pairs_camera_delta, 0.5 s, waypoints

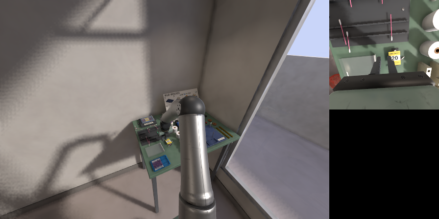R -4 238 883, -5 78 63, 91 -22 35, 18. Base. Camera 719, 0 -85 -53

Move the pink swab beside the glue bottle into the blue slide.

position x=+16 y=-105 z=+170 rotation rx=+8.3 ry=-0.6 rz=+3.7 | base forward=+0 left=+0 turn_left=+0.0
